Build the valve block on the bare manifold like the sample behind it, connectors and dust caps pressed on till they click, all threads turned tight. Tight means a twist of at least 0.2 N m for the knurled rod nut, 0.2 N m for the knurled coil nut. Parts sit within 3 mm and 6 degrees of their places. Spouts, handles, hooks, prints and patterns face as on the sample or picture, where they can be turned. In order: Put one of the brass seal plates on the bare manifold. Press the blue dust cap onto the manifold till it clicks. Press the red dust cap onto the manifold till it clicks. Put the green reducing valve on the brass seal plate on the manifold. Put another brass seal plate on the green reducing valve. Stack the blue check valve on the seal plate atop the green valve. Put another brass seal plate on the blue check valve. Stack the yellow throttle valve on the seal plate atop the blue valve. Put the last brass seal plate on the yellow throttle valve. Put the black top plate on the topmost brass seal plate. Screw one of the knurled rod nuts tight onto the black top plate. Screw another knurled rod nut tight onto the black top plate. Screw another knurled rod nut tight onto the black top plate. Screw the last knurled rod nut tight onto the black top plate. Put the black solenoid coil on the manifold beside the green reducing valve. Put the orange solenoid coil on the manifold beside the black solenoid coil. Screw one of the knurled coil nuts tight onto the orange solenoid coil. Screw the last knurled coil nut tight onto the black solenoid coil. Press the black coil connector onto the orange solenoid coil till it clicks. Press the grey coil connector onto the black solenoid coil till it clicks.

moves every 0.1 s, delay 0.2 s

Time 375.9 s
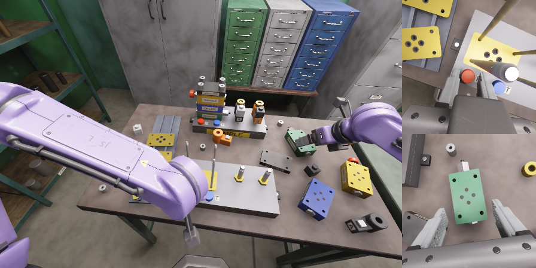C548 R594615344493588547599500514077e634576243 L489613299498593537600500507033e415527288

Le504497500
hold
L500500501501500500467
hold
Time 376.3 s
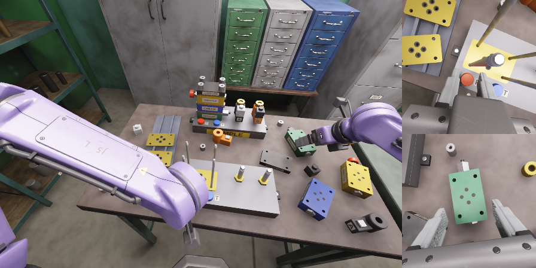C548 R594615344493588547599500514077e633576243 L489611300497589545600500507033e417525287

L500500500500500500500
hold
hold
L499503500
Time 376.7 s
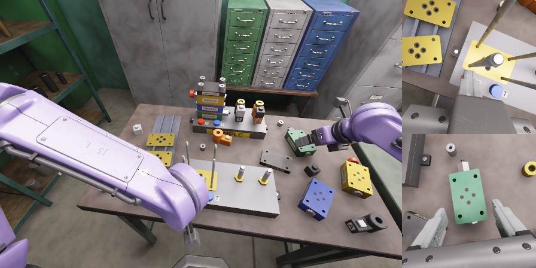C548 R594615344493588547599500514077e634576243 L489611300497589546600500507000e417525287

L499506500
L499508500
L500509500
L500509500
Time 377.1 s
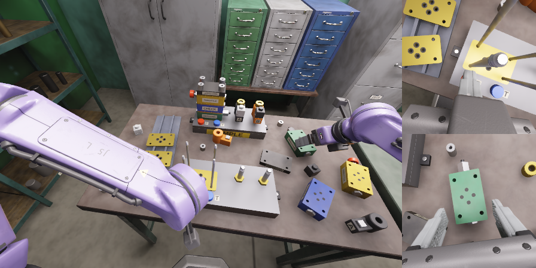C548 R594615344493588547599500514077e634576243 L489612300497589546600500507000e417525287

L500509499
L500512500
L500514500
L500516500
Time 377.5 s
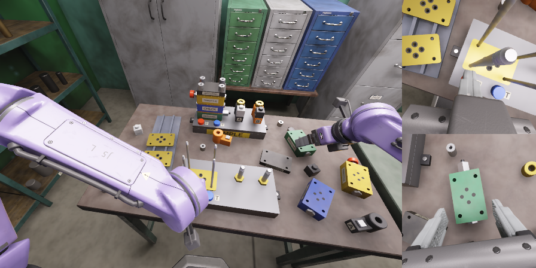C548 R594615344493588547599500514077e634576243 L489614301497588547600500507000e418525288

L500518500
L500519500
hold
L501501502499500500510
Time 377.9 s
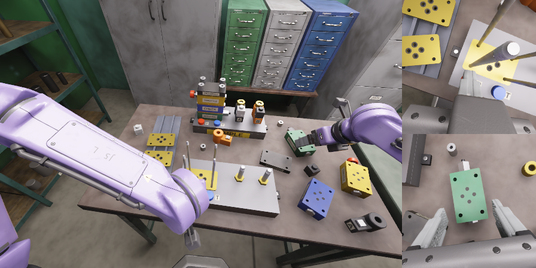C548 R594615345494588547599500514077e634576244 L490614301497588548600500507000e420525289

L501501502499500500505
L501502503500500500500
hold
hold
